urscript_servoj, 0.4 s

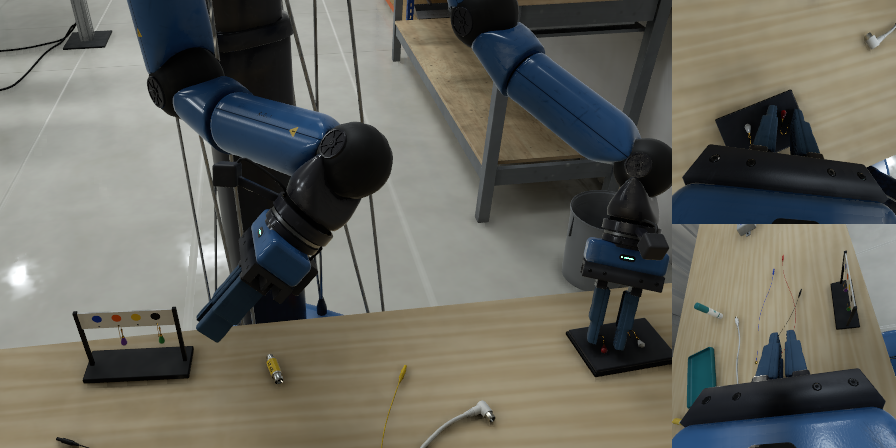R joints -8 3 97 -48 -109 -66, 423 -326 174, -12 -72 -68, -89 39 -24, 10. L joints 2 20 55 30 -60 111, 601 134 31, 30 -43 -85, -82 -57 0, 22. Torso joints 806. Base. Camera 896 -486 644, -67 45 -59, 56 83 -1
servoj([-0.1333, 0.0477, 1.6929, -0.8294, -1.9080, -1.1471]) # right
rq_move(227) # right
servoj([0.0301, 0.3489, 0.9523, 0.5295, -1.0471, 1.9402]) # left
rq_move(196) # left
set_torso([0.806])
set_base([0.000, 0.000, 0.0000])

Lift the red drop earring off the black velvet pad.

servoj([0.0268, 0.3483, 0.9463, 0.5309, -1.0401, 1.9394]) # left
rq_move(204) # left
